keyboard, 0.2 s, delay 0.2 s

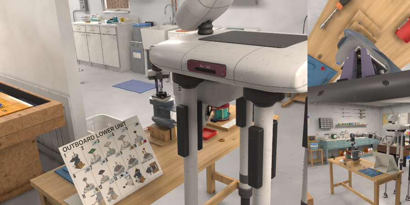R -11 581 1845, 0 100 0, 99 0 14, 10. Base. Camera 858, -2 33 94, 100 7 0

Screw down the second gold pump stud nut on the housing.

> z15
